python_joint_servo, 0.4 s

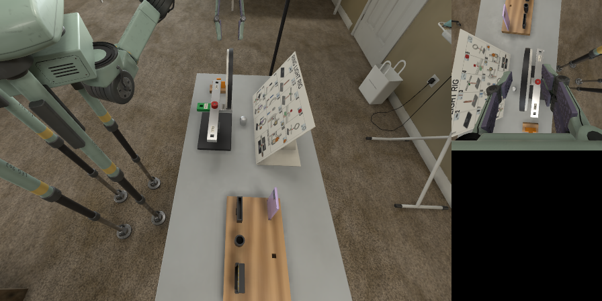R joints -50 107 51 92 42 105 42, 609 -91 1171, -16 -48 -86, -95 32 0, 49. Torso joints 614. Base. Camera 364 -641 1475, 22 50 -84, 92 -38 2
arm.servo_j([-0.878, 1.872, 0.890, 1.612, 0.737, 1.836, 0.733])
arm.gripper.move(0.049)
torso.move(0.614)
base.move(0.000, 0.000, 0.000)

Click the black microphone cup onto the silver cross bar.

arm.servo_j([-0.880, 1.870, 0.887, 1.615, 0.736, 1.835, 0.733])
arm.gripper.move(0.054)
base.move(-0.001, 0.001, -0.004)
